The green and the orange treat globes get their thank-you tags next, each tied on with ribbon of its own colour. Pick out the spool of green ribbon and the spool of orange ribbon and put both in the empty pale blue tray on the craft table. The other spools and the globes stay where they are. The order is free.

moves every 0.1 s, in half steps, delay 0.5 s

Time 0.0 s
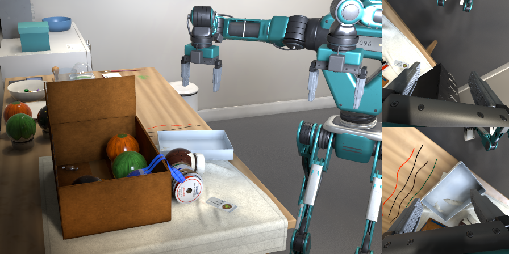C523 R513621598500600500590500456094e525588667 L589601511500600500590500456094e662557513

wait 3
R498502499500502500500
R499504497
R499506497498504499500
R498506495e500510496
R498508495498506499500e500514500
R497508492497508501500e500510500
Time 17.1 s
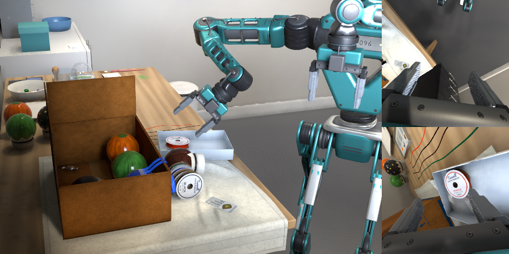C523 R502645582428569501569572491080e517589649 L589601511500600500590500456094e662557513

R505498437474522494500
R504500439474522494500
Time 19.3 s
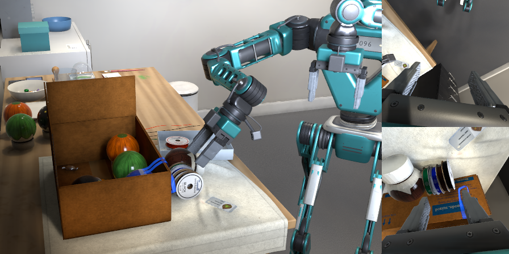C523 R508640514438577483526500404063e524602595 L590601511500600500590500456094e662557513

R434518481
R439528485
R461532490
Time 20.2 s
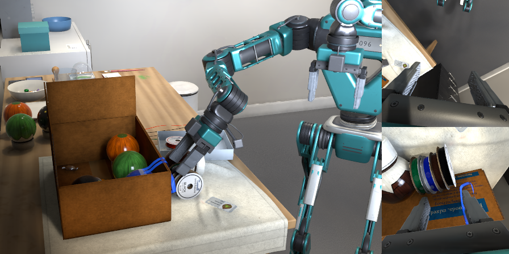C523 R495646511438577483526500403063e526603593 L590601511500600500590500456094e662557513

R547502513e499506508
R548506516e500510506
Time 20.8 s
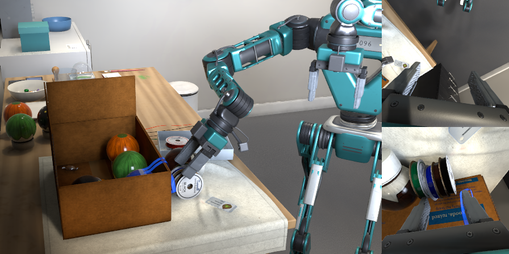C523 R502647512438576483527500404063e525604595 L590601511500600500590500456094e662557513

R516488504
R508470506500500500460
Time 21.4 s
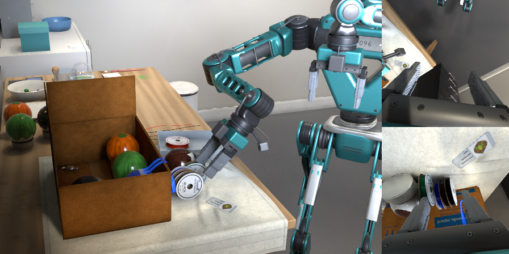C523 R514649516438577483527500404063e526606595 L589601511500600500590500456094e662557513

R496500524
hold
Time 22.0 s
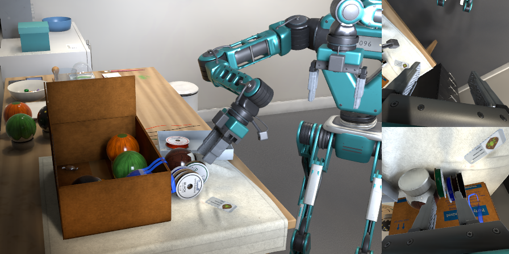C523 R513645525438577483527500404029e521604604 L590601511500600500590500456094e662557513

R481526494
R488514497500502500497
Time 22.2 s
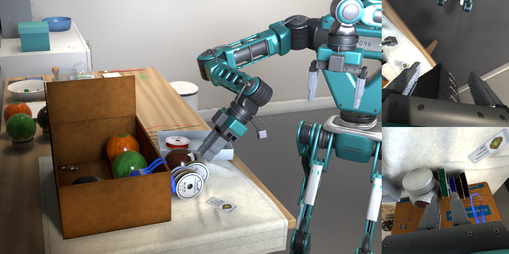C523 R513645526438577483527500404023e521604604 L590601511500600500590500456094e662557513

R494508498
R496506498
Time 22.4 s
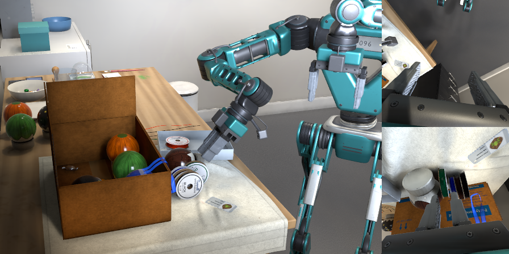C523 R513645525438577483526500403023e522605604 L590601511500600500590500456094e662557513

R498502499500498500497
Re497492501
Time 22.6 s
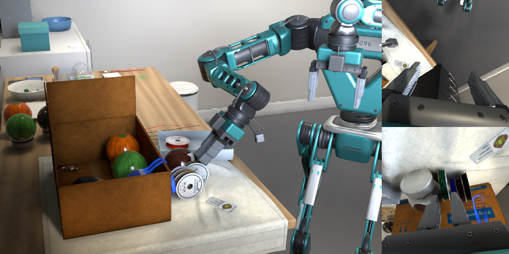C523 R510649525438577485524500403023e522606603 L589601511500600500590500456094e662557513

R500500500500500500497
hold
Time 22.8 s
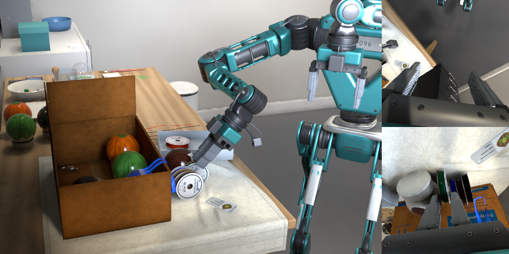C523 R509650525438577485523500403020e522606603 L590601511500600500590500456094e662557513

R500500500500500500497
hold
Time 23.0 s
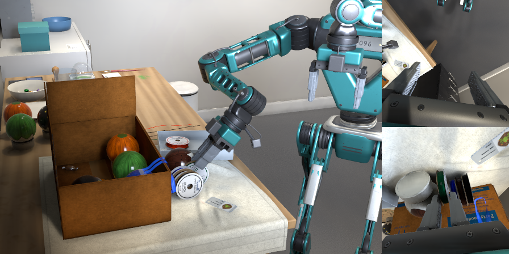C523 R509650524438577485523500403017e522606603 L590601511500600500590500456094e662557513

R500500500500500500497
R500500500500500500497
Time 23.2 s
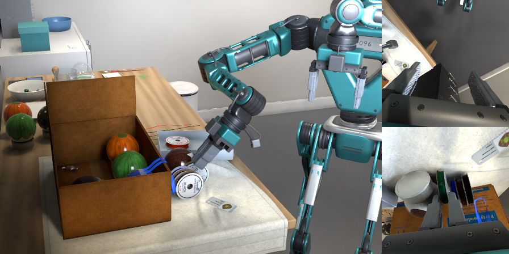C523 R509650524438577485524500403014e522605603 L589601511500600500590500456094e662557513

R500500500500500500497
R504496502500500500497
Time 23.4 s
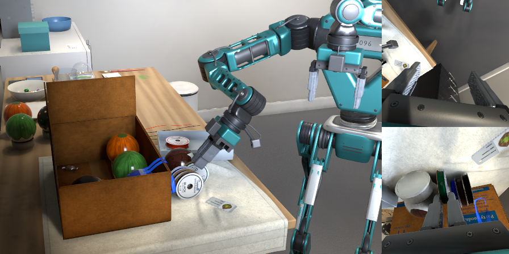C523 R509650524438577485524500403013e522605603 L590601511500600500590500456094e662557513

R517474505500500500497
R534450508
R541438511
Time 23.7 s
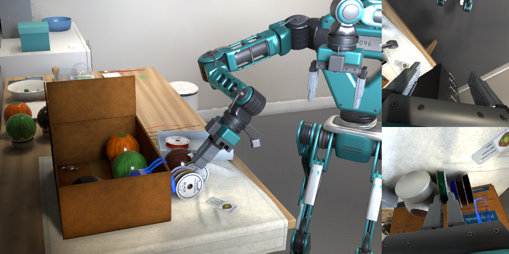C523 R509650524438577485524500403013e522605603 L590601511500600500590500456094e662557513

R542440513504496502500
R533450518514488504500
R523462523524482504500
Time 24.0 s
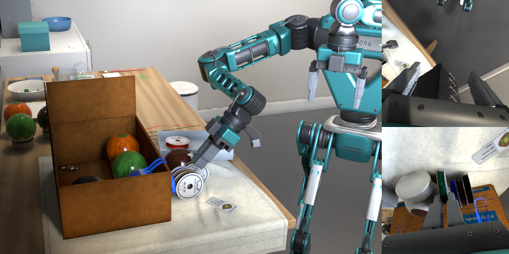C523 R510649525438577485524500403013e522605603 L589601511500600500590500456094e662557513

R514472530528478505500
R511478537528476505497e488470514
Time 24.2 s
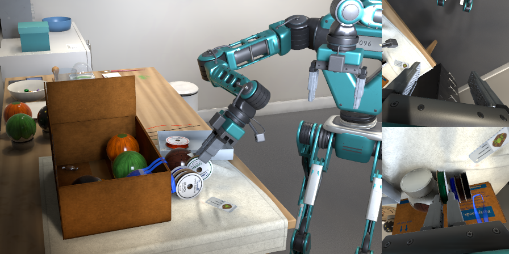C523 R514643526438577485524500403013e522603603 L590601511500600500590500456094e662557513

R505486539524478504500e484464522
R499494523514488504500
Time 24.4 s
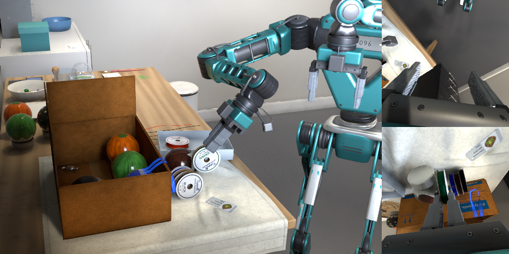C523 R519636527437576485527503404014e521601602 L590601511500600500590500456094e662557513

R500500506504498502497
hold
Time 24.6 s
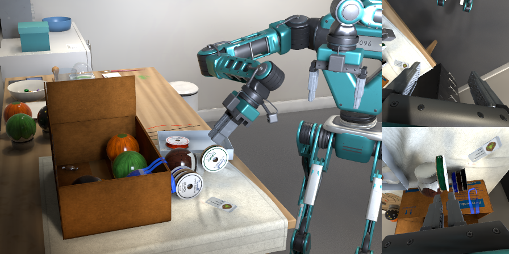C523 R521633530437577488534513407010e521599602 L590601511500600500590500456094e662557513

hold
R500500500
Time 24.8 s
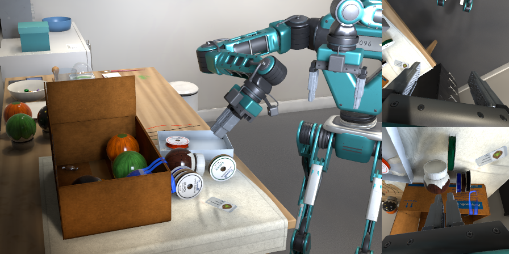C523 R522630534437577489542523412007e519595604 L590601511500600500590500456094e662557513

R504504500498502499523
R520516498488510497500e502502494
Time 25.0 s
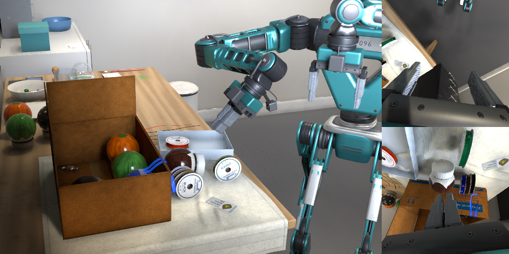C523 R522630536436576490545526415003e519595605 L590601511500600500590500456094e662557513

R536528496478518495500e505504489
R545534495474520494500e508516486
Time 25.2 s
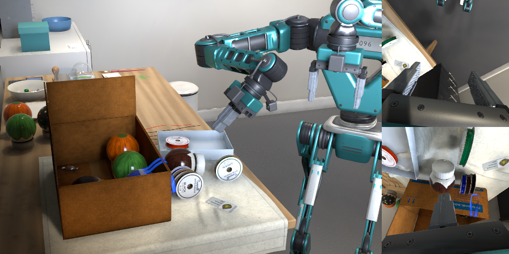C523 R522630536436576490544526414000e519595604 L590601511500600500590500456094e662557513

R548536494476520494500e512526481
R546536493478518495500
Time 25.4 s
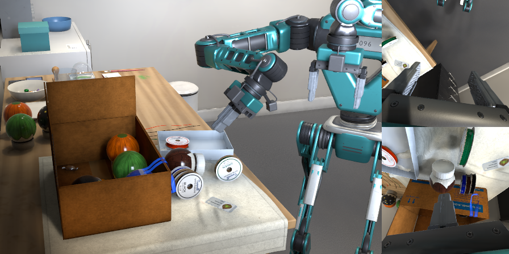C523 R522630536436576490544526414002e519595604 L590601511500600500590500456094e662557513

R539530495482516497500
R520518498
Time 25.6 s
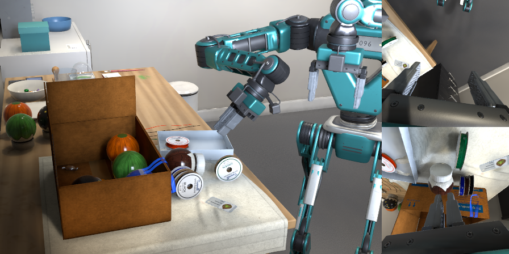C523 R526633536437577488538518409020e519595603 L590601511500600500590500456094e662557513

R506506500496502498500
R500500500
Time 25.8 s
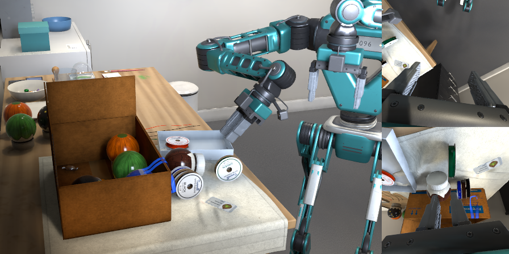C523 R531637535437577486531509405023e521598601 L590601511500600500590500456094e662557513

hold
hold
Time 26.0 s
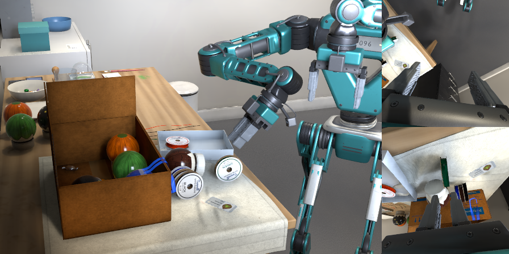C523 R536641535437576485525501403023e522601599 L590601511500600500590500456094e662557513

R498506499
R492536499
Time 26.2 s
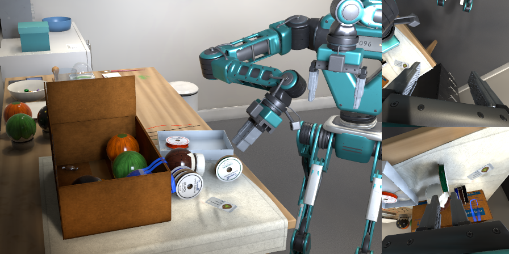C523 R537642535438577484525500403023e523602599 L590601511500600500590500456094e662557513

R486564496
R488560497
R493540497500500500497
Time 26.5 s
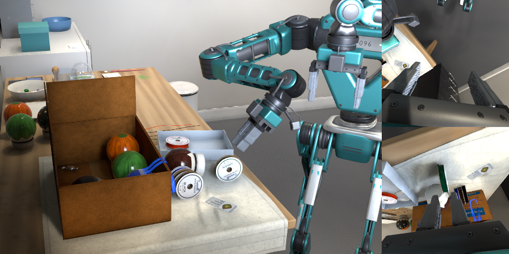C523 R537642535438577484525499403023e523602599 L590601511500600500590500456094e662557513

R496520498
R498508499
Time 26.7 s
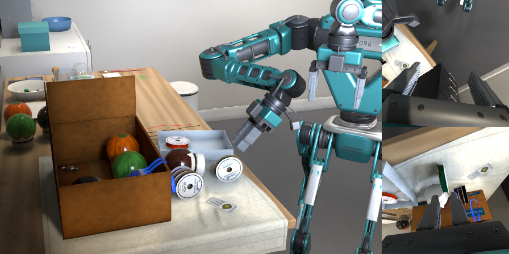C523 R536643534438577484525499403023e523603600 L590601511500600500590500456094e662557513

R500502500500500500497
R500500500
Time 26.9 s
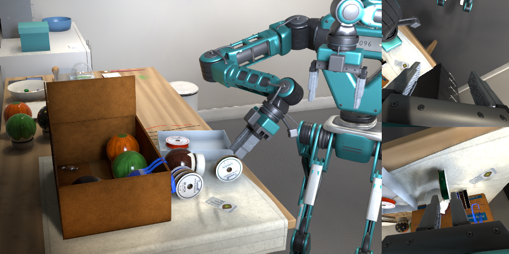C523 R535651534438577484524500403023e523606601 L589601511500600500590500456094e662557513

R500500500500500500497
hold
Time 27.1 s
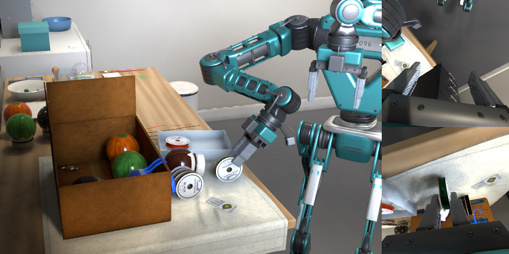C523 R534654534438577484524500403022e523607601 L590601511500600500590500456094e662557513

R500500500500500500497
hold
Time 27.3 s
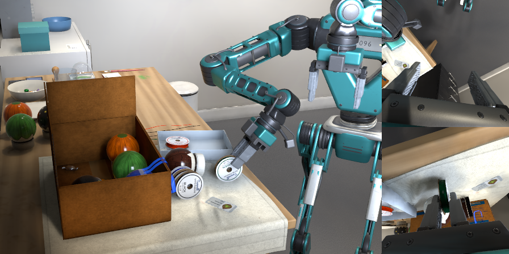C523 R534655534438577484524500403016e523607601 L590601511500600500590500456094e662557513

R500500500500500500497
R500500500500500500497
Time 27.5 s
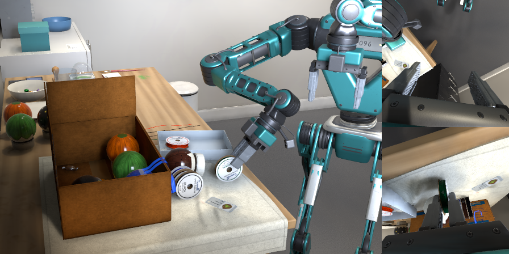C523 R534655534438577484524500403014e524607601 L590601511500600500590500456094e662557513

R500500500500500500497
R502494501500500500497
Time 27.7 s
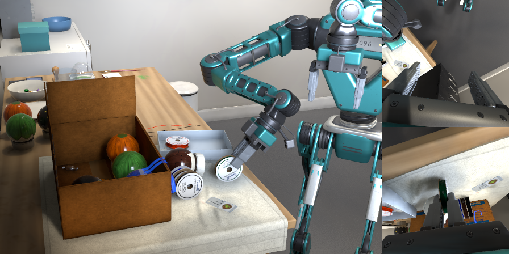C523 R534655534438577484524500403013e523607601 L590601511500600500590500456094e662557513

R514470504e497484492
R525446508500500500497
R525436517502498501500e495470491
R517438527504496502500e490456498
R502454531512490503500e484442506
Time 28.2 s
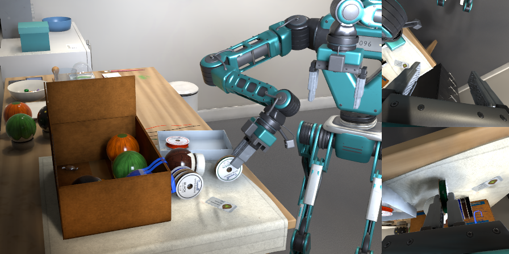C523 R534655534438577484524500403013e523607601 L590601511500600500590500456094e662557513

R491472533524482504500e485442511
R483486534528478505500e483442519
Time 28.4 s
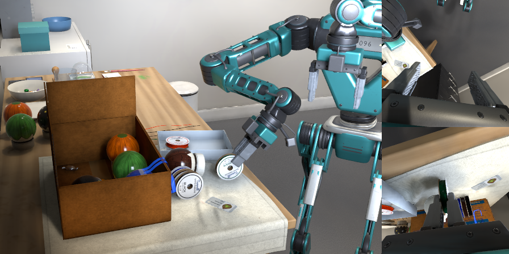C523 R536650534438577484524500403013e523605599 L590601511500600500590500456094e662557513

R478492536528476505500e485446526
R476496537528476505500e488464530
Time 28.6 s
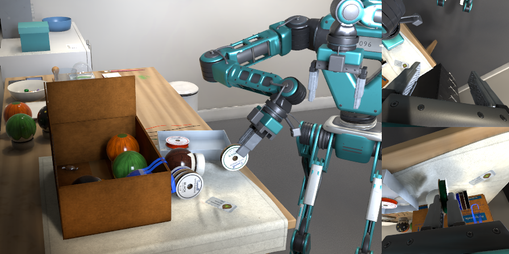C523 R539643537438577484526500403013e522600599 L589601511500600500590500456094e662557513

R476500536528478505500
R475500535528478505500
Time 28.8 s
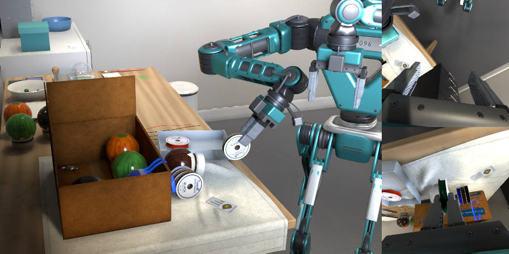C523 R538639540437577485530507405013e520593601 L590601511500600500590500456094e662557513

R475498535528476505500
R475500535526476506500
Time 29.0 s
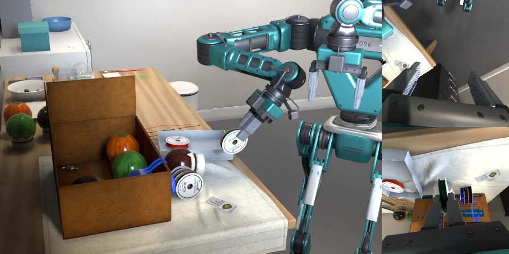C523 R536637544437577488539518409013e518587603 L590601511500600500590500456094e662557513

R475500533526476506500
R475502535528478505500
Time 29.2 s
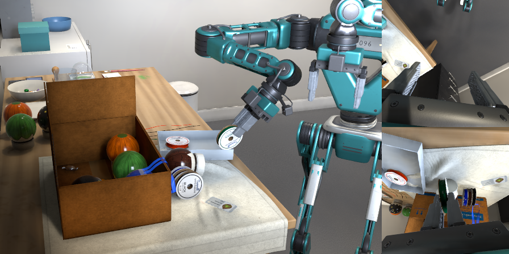C523 R534637548436577490546528416013e517585607 L590601511500600500590500456094e662557513

R475502535528478505500
R475504533527476507500
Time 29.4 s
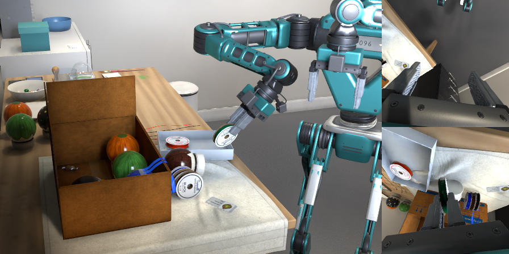C523 R531637552436576493553538424013e516584611 L590601511500600500590500456094e662557513

R475508533527476507500
R475512533528476505500
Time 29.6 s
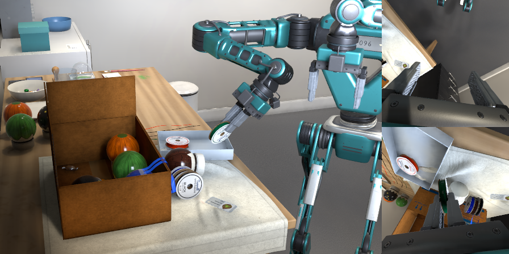C523 R528637556434575494559546433013e515584614 L590601511500600500590500456094e662557513

R475512533528478505500
R476514531526478505500
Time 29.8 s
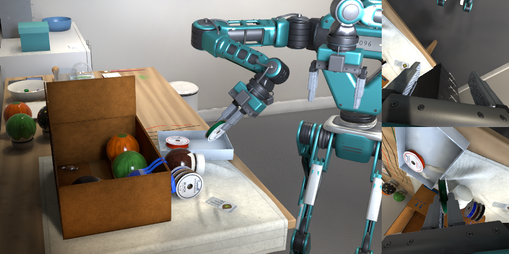C523 R525637560433574497563554444013e515583618 L590601511500600500590500456094e662557513

R479518530526476505500
R479520530524478506500
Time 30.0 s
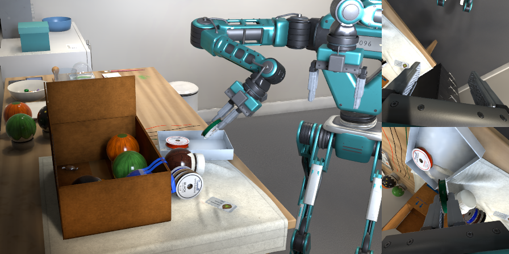C523 R522638564432573498566561456013e514583622 L590601511500600500590500456094e662557513

R480520526522482505500
R489514517512490503500
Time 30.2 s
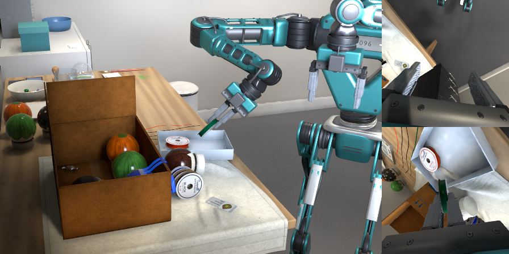C523 R519639567430572499568566469013e514583625 L590601511500600500590500456094e662557513

hold
R500500500500500500500
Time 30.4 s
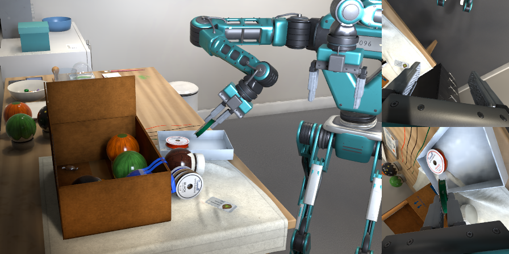C523 R517641571429570500569570482013e514583629 L590601511500600500590500456094e662557513

hold
R501504498
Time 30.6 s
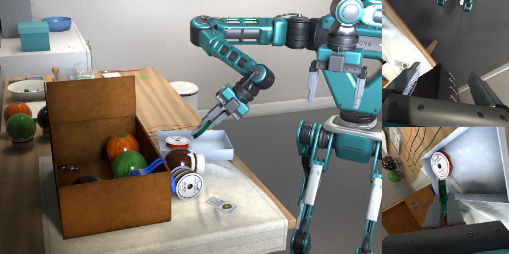C523 R515643574427569501569572494013e514584632 L590601511500600500590500456094e662557513

R503528499e497498486
R504550500e501506472
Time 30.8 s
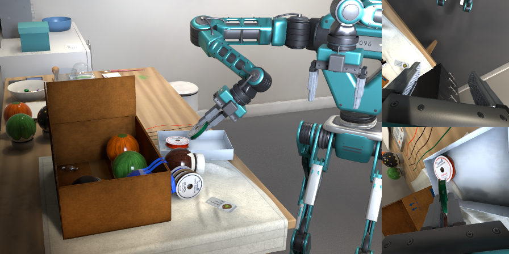C523 R514644576427568501568573499013e514584633 L590601511500600500590500456094e662557513

R504546500e501512477
R502532501500500500540e501512487
